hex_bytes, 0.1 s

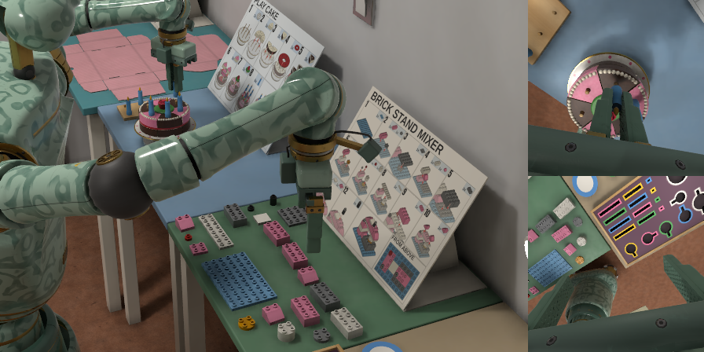R 74 742 1106, 0 100 0, 6 0 -100, 110. L -215 942 2011, 1 100 -1, 80 -1 -60, 10. Base. Camera 1081, 0 51 86, 100 -1 0

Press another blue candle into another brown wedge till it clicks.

80080080080080080000080C805811800800800FF0800800800
